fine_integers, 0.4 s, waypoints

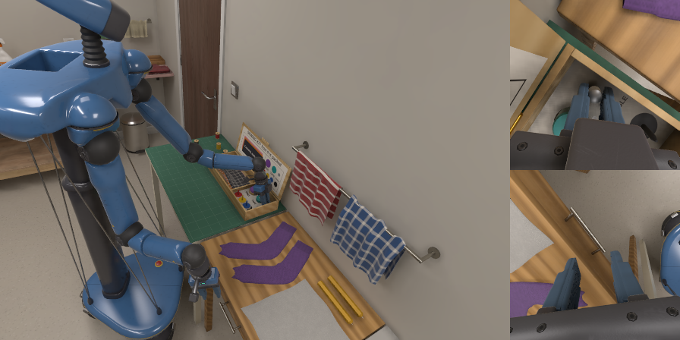R 439 -410 92, 26 0 -97, -97 1 -26, 40. L 681 128 42, 27 -21 -94, -62 -79 0, 18. Base. Camera 468 -1004 1108, 9 79 -60, 99 -4 10
43918,-40976,9203,-20726,20890,-2735,4019,68083,12835,4184,28259,-9781,4949,1819,0,0,0

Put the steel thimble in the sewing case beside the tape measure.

43908,-40972,9211,-20725,20889,-2737,4020,68136,12824,4001,28260,-9785,4942,3319,-6,-21,-4
